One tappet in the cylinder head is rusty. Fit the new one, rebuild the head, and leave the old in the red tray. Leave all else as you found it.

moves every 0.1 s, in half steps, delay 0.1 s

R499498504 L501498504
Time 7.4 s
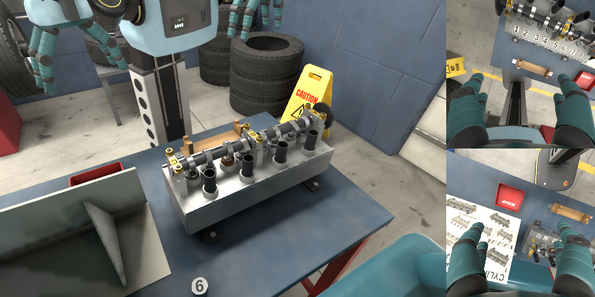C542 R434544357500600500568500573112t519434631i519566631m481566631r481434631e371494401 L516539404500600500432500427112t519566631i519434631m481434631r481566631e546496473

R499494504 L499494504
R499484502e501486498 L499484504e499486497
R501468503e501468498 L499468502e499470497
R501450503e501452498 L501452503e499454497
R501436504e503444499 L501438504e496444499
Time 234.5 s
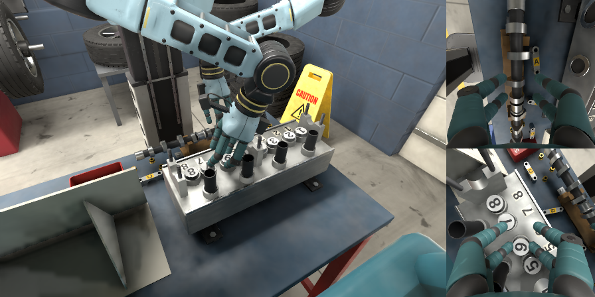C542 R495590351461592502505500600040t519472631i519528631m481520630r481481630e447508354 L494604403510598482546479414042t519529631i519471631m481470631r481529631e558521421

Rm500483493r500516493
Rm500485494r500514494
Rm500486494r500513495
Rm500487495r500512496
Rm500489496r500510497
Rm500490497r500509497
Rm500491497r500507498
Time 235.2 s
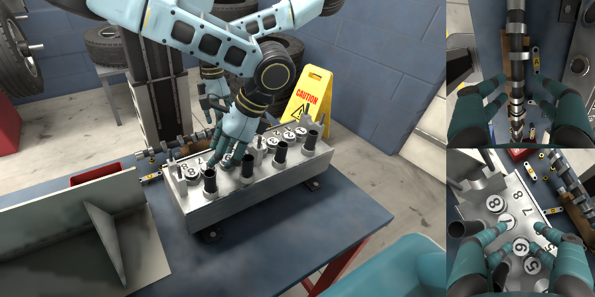C542 R495590351461592502505500600040t519472631i519528631m481521629r481480629e447508354 L494604403510598482546479414042t519529631i519471631m481470631r481529631e558521421

Rm500492498r500506499
Rm500494499r500505499
Rm500495499r500503500
Rm500496500r500502500
Rm500497500r500501500
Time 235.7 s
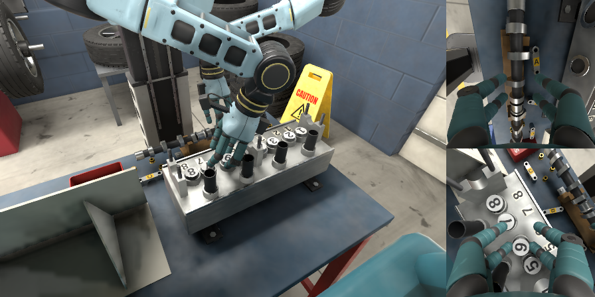C542 R495590351461592502505500600040t519472631i519528631m481521629r481479629e447508354 L494604403510598482546479414042t519529631i519471631m481470631r481529631e558521421

Rm500499500r500500501
Rm500499500r500499500
Rm500501500r500498500
Rm500502500r500497500
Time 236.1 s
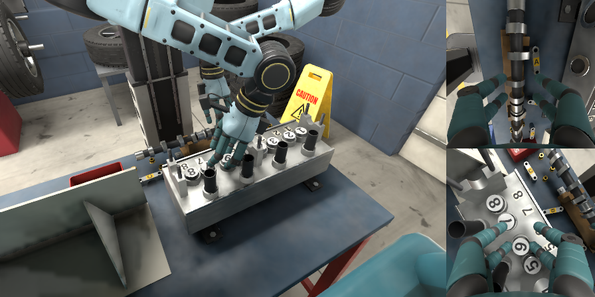C542 R495590351461592502505500600040t519472631i519528631m481522630r481478630e447508354 L494604403510598482546479414042t519529631i519471631m481470631r481529631e558521421

Rm500503501r500495501
Rm500504501
Rm500504501
Rm500504500r500498500
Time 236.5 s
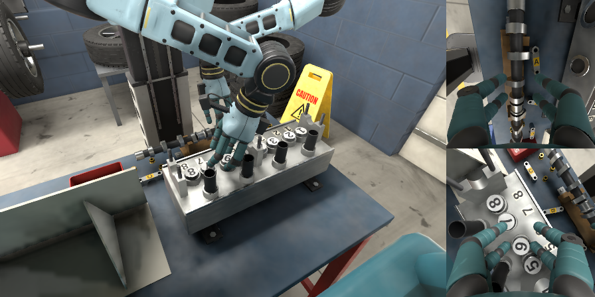C542 R495590351461592502505500600040t519472631i519528631m481525631r481473631e447508354 L494604403510598482546479414042t519529631i519471631m481470631r481529631e558521421

R498484503t500499500i500501500m500504500r500498500
R498460503
R484444513498494496500
R457444531495484489500
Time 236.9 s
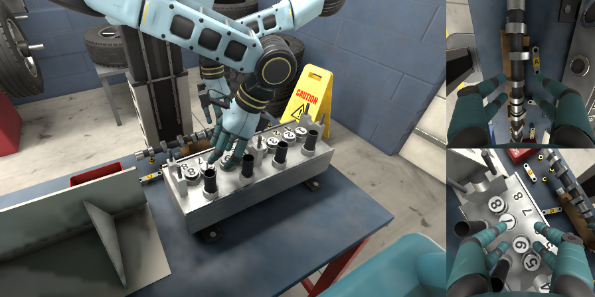C542 R495586351461592501505501600041t519471631i519529631m481529631r481472631e446506354 L494604403510598482546479414042t519529631i519471631m481470631r481529631e558521421

R428468553491474482500
R403502572488464475500
R389530587488458471500e414454459
R383546592491454467500
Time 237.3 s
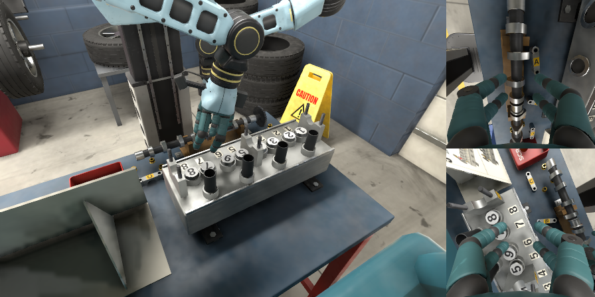C542 R485583359472595490490508599042t519471631i519529631m481529631r481471631e436497347 L494604403510598482546479414042t519529631i519471631m481470631r481529631e558521421

R380552595495452465500
R380554595498452467500
R389554589500456468500
R403556579502462472500
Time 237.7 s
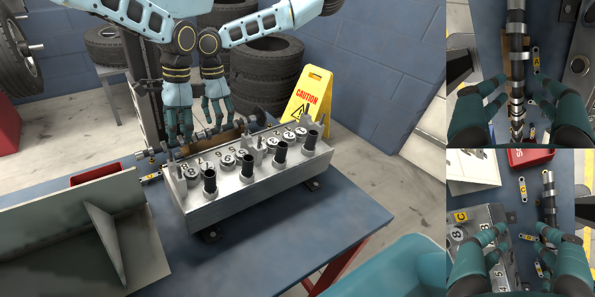C542 R466591373495598480466517593042t519471631i519529631m481529631r481471631e424493342 L494604403510598482546479414042t519529631i519471631m481470631r481529631e558521421

R428554560502470479500e461560486
R455550538503482488500e468562490 Le499502502
R477540520502490494500e476554496
R492528509e482538498
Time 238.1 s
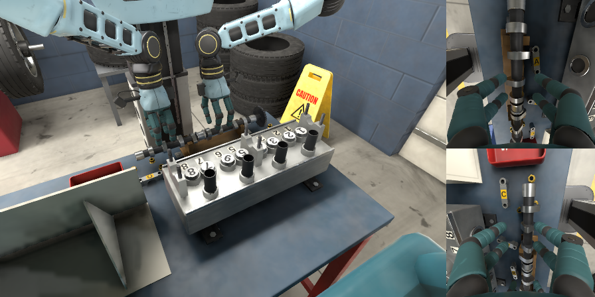C542 R456600382509598481454521586042t519471631i519529631m481529631r481471631e418501340 L493604403510598482546479414042t519529631i519471631m481470631r481529631e558522421

R497516505e485524497
R499508502
hold
hold
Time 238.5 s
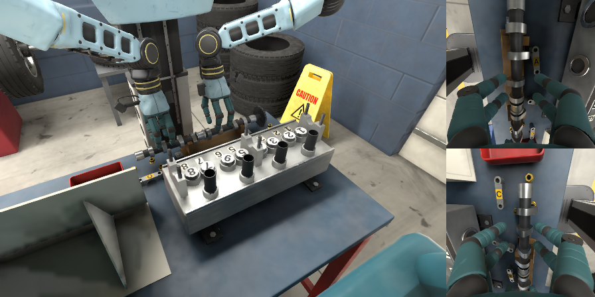C542 R455603382510598482453521586042t519471631i519529631m481529631r481471631e416506340 L494604403510598482546479414042t519529631i519471631m481470631r481529631e558522422

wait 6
R501500503
hold
hold
hold
R499506502t500505500i500495500m500495500r500504500 L499508502t500495500i500504500m500505500r500495500
R499514502e490522501 L499516502
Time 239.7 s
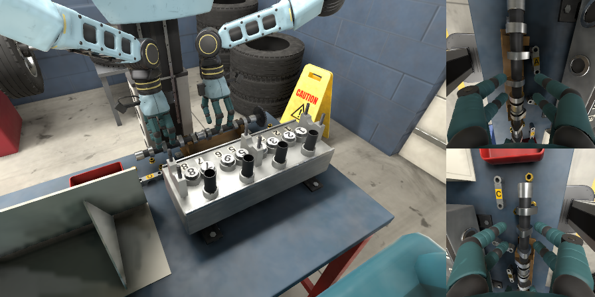C542 R455603382510598482453521586042t519471631i519529631m481529631r481471631e416507340 L493604403510598482546479414042t519529631i519471631m481470631r481529631e558522422

R499524502t500502500i500499500m500498500r500501500e484534502 L499526502i500504500m500505500r500496500e493508496
R499530502t500504499i500494499m500494499r500506499e486538503 L499530502t500498499i500504499m500504499r500496499
R499530502t500501500i500499500m500499500r500501500e491532503 L499530502t500493498i500512497m500512497r500488497
R499528502t500504499i500494499m500494499r500506499 L499526502t500500501i500501500m500501500r500500501
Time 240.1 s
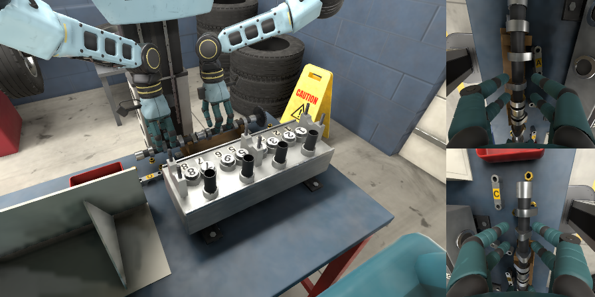C542 R455607382510598482453521586034t519475631i519525631m481525631r481475631e414511340 L493607403510598482546479414033t519524631i519475631m481476631r481524631e557523421

R499520502t500499500i500501500m500501500r500499500 L499518502t500502501m500498501r500503501
R499512502e489518502 L501512503i500495502
Rm500502501e487514501 Lm500497501r500503500
Li500499501
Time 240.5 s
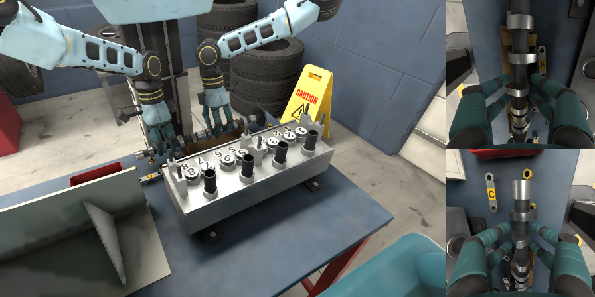C542 R455610382510598482453521586030t519477631i519523631m481523630r481477631e413515340 L493611403510598482546479414030t519524631i519477630m481477631r481523631e556525421

hold
R499500502
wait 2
Rt500511501i500489501m500489500r500511501 Lt500489500i500511500m500511500r500489500
Rt500503499i500495499m500494498r500505499 Lt500494499i500510498m500510498r500491498
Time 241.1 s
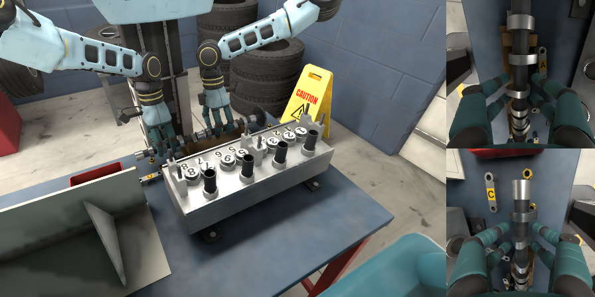C542 R455611382510598482453521586032t519476631i519524631m481524631r481476631e412516340 L494611403510598482546479414032t519524631i519476631m481476631r481524631e556525421

Rt500511496i500483494m500481493r500517494 L499500502t500497500i500504500m500504500r500497500
Rt500505500i500500499m500499500r500505500 Lt500495500i500501500m500501500r500496500
Rt500502501i500502501m500502501r500497501 Lt500495499i500509497m500509497r500493498
Rt500502499i500491497m500491497r500508497 Lt500486494i500523490m500523490r500478491
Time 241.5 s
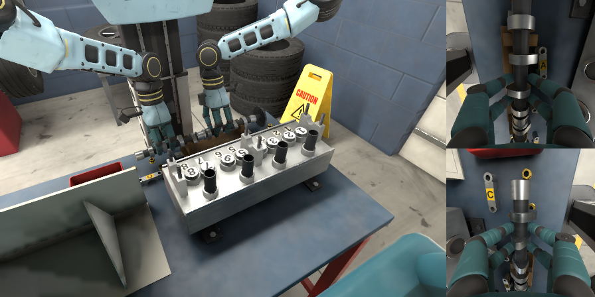C542 R455611383510598482453521586017t519484629i519517630m481516630r481484629e412516341 L493611404510598482546479414020t519518631i519482631m481482631r481518630e556525421

Rt500511494i500474489m500475488r500522489 Lt500479489i500535480m500535480r500468482
Rt500520489i500464479m500464478r500533480 Lt500478488i500535478m500535478r500467480
Ri500466480m500466479r500532481 Li500534479
Rt500518491m500467480r500531482 Lm500534479
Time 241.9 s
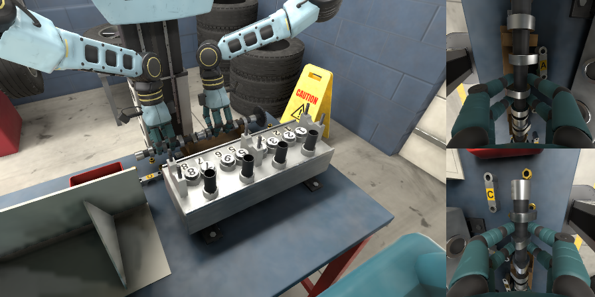C542 R455611382510598482453521586014t519486629i519516630m481516630r481486629e412516341 L493611403510598482546480414013t519515630i519485630m481485630r481514630e556525421

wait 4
L499494502
R499494502 L499492502
R499490502 L498486503
R499486502 L498480503
R498482503 L497474505
R498480503 L497472505
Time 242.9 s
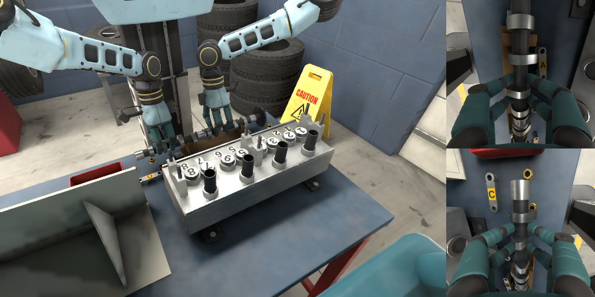C542 R455610382510598482453521586014t519486629i519516630m481516630r481486629e412515340 L494611403510598482546480414013t519514630i519485630m481485630r481515630e557525421

R498480503 L497474505
R499482504 L498476503
R501484503 L498472503
R499488502 L498476503
